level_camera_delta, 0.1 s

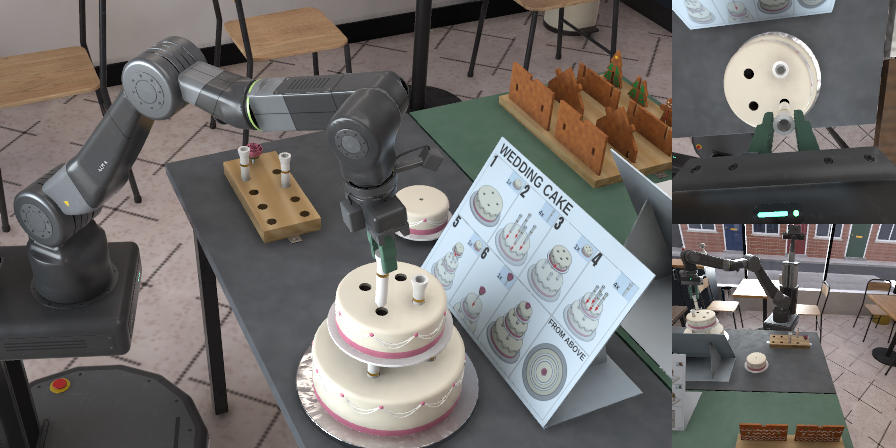R 72 833 1045, 16 99 7, 39 0 -92, 24. Base. Camera 1913, 0 60 80, 100 0 0

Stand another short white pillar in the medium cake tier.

R499507500500500500495
